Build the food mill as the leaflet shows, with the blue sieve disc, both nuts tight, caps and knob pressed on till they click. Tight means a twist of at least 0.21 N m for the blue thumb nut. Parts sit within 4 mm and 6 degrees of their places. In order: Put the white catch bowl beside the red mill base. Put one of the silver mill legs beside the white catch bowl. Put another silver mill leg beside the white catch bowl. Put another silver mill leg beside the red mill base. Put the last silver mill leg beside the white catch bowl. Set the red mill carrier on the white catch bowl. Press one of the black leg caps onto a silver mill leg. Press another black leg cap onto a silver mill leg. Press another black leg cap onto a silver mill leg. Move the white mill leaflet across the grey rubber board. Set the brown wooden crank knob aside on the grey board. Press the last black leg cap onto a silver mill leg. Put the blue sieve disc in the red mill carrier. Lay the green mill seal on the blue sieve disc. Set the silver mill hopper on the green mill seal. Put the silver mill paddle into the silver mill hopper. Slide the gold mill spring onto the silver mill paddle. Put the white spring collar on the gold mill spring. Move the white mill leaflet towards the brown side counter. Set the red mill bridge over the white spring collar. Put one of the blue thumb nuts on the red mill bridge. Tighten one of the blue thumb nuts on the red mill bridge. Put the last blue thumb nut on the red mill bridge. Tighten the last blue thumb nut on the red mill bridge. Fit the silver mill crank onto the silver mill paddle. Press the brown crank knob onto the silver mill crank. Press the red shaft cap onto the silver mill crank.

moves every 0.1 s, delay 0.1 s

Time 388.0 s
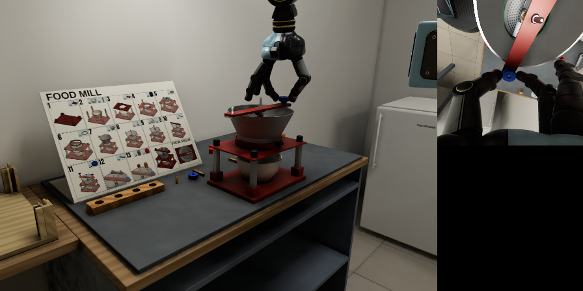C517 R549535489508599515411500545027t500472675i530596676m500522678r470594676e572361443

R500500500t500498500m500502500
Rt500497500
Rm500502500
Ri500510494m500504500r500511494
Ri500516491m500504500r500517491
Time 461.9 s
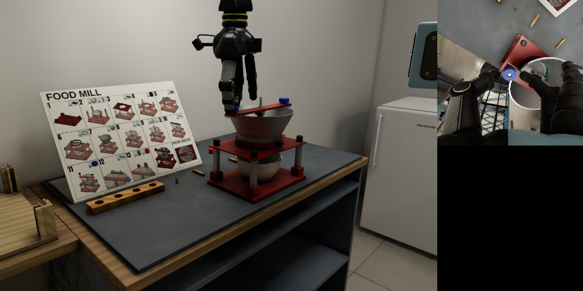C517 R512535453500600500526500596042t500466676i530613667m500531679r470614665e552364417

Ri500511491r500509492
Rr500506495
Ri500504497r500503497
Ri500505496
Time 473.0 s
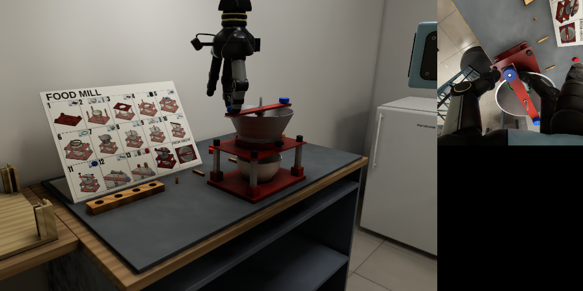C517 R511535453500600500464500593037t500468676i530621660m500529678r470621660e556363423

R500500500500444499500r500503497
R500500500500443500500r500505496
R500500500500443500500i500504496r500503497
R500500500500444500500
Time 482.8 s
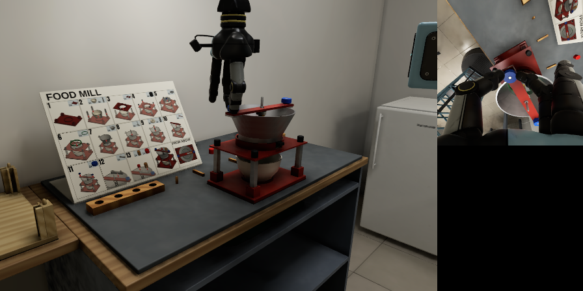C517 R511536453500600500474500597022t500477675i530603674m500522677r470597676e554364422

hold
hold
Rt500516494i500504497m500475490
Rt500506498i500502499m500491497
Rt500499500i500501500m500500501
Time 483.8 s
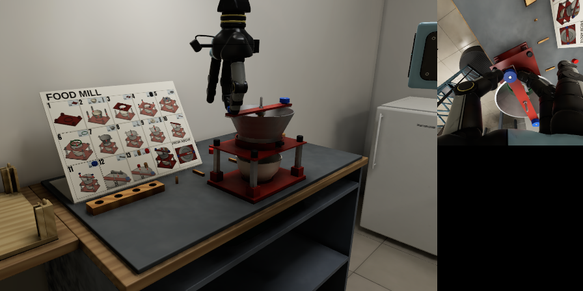C517 R511536452500600500472500596027t500474676i530602674m500525677r470597676e554364422

Rt500493500i500515490m500506500r500517490
Rt500495500i500512491m500504500r500516489
R501499500t500498500i500512491r500512491
R501494500i500506495r500511491
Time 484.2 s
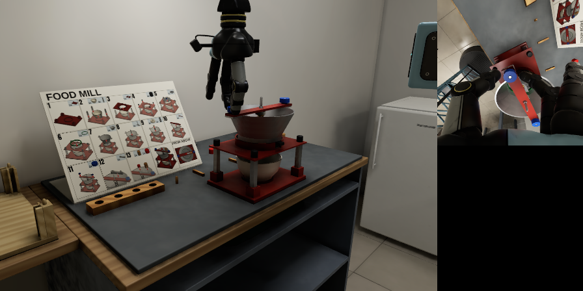C517 R511536452500600500472500596039t500468676i530616664m500530678r470614665e554364422

R500488500i500509492r500508493
R500487500i500505496
R500489500i500504496r500503498
R500494500
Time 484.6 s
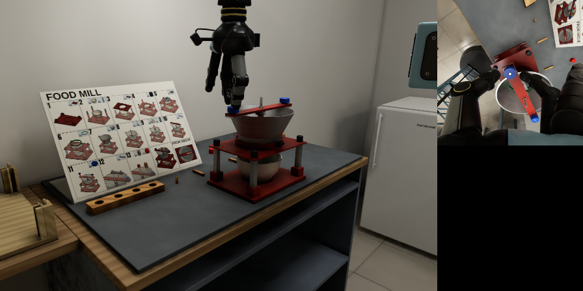C517 R511531452500600500472500596039t500468676i530622659m500530678r470623658e558361420

Ri500502498
hold
hold
Rt500497502m500503502
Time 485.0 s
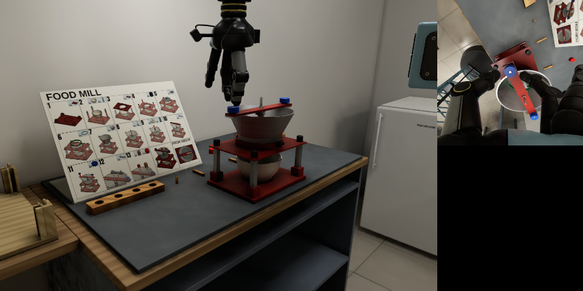C517 R511530452500600500472500596039t500468676i530625657m500530678r470625657e558361420

Rt500484505m500517505
Rt500461506m500536505
Rt500447500m500551500
Rt500453495m500542496
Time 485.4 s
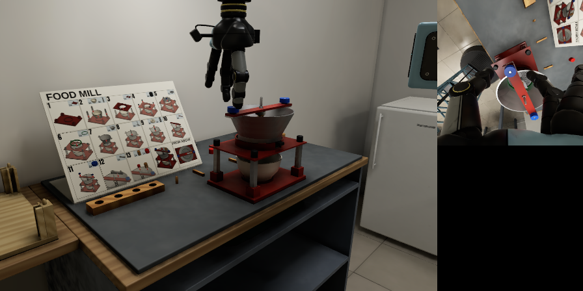C517 R511530452500600500472500596104t500436682i530625657m500564684r470625657e558361420

Rt500471494m500527495
Rt500487495
Rt500495498m500504498
Rm500501499
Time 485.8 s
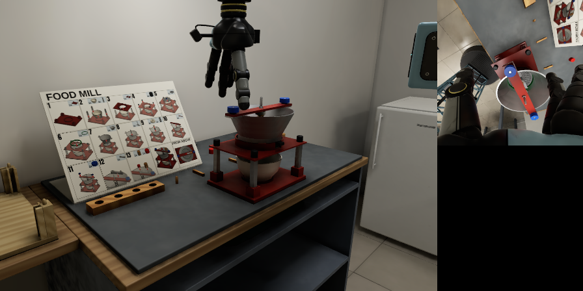C517 R511530452500600500472500596152t500409677i530625657m500590679r470625657e558361420

R499499503500502500500t500502499m500497499
R498498507500505500500t500506500m500494500
R497498510500506500500t500509500m500491500e500501507
R496499511500506500500t500510500m500490500e499502507
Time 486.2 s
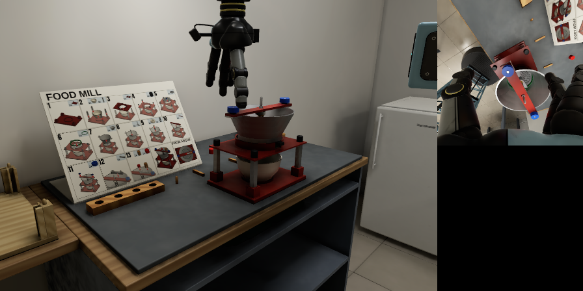C517 R510530455500600500478500598146t500414676i530625657m500584678r470625657e558361421

R496498512500507500500t500510500m500489500e497502504
R495498512500508500500t500508499m500489499e496503502
R494497515500510500500t500507499m500489499
R494497518500511500500t500506499m500490500
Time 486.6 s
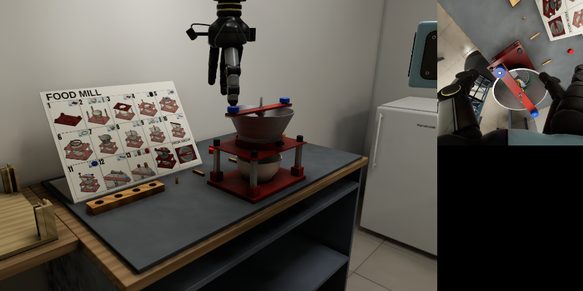C517 R508529459500600500488500599124t500424676i530625657m500571678r470625657e557362422

R494497518500511500500t500506499m500490500
R493497518501511500500t500507500m500489501
R493497518501512500500t500508500m500488500
R493497519501512501500t500509500m500488500
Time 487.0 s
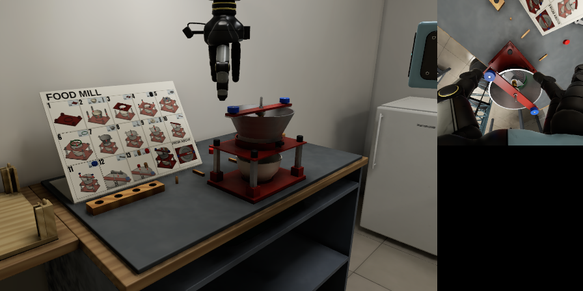C517 R505528468500600500508500600102t500432676i530625657m500557678r470625657e554364423

R494497519500512501500t500509500m500488498
R493497519500512500500t500509500m500489493
R493497519500511500500t500509500m500489488
R493497518501511500500t500510500m500489484
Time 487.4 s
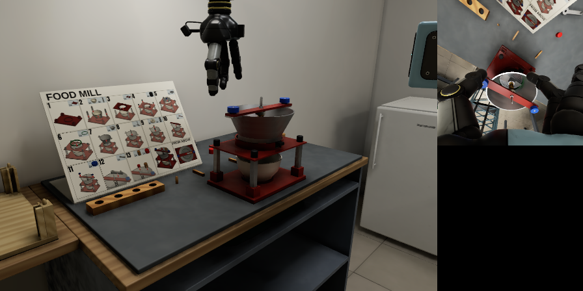C517 R501526476500600500526500597076t500441676i530625657m500541671r470625657e551366425

R494497519501512500500t500510500m500490489
R493497519500512500500t500510497m500490494
R493497519500512500500t500510491m500490498
R493497519501512500500t500511486m500494499
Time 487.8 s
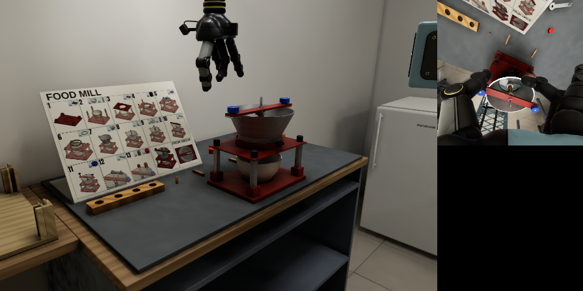C517 R498525485500600500543499590052t500454673i530625657m500529660r470625657e548369427

R493497518501512500500t500511485m500495500
R493497519501512500500t500510489
R493497519500512500500t500509494m500498500
R494497519500512500500t500507499
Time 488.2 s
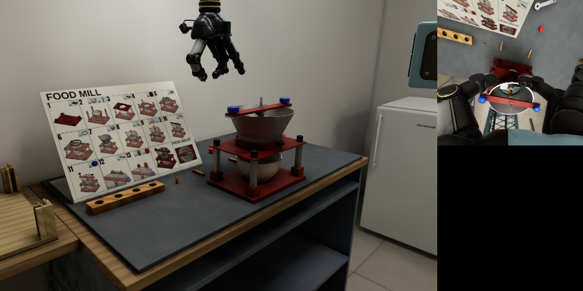C517 R495524493501600501559499581034t500467657i530625657m500524660r470625657e544372428

R494497519500512500500t500506501
R493497519501512500500t500505501
R493497519501512500500t500504500i500499501m500497499
R493497519500511500500t500501500i500500501m500499500
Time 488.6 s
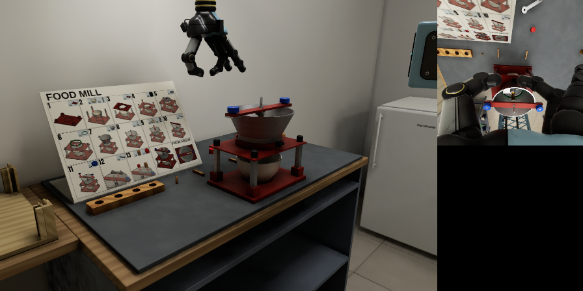C517 R492523500501600501571498570028t500472658i530625657m500524660r470625657e541375429

R493497519500511500500m500498499
R494497519501512500500t500501500m500501500
R493497518501512500500
R493497519500512500500i500501499
